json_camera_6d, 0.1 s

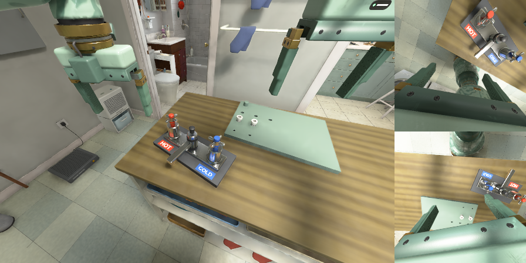R 201 -76 234, 0 73 68, -100 -6 6, 110. L -171 -52 300, 0 73 68, 100 6 -6, 110. Base. Camera 441, 0 -73 -68
{"right": {"position": [0.201, -0.076, 0.234], "rotation": [-0.083, 0.683, -0.726, -0.997, -0.057, 0.061], "gripper": 0.110}, "left": {"position": [-0.171, -0.052, 0.300], "rotation": [0.083, -0.683, 0.726, 0.997, 0.057, -0.060], "gripper": 0.110}, "base": [0.000, 0.000, 0.000]}

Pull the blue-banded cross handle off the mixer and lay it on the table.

{"right": {"position": [0.201, -0.077, 0.235], "rotation": [-0.083, 0.682, -0.727, -0.997, -0.056, 0.061], "gripper": 0.110}, "left": {"position": [-0.172, -0.053, 0.302], "rotation": [0.083, -0.682, 0.727, 0.997, 0.057, -0.060], "gripper": 0.110}, "base": [0.004, 0.001, -0.002]}
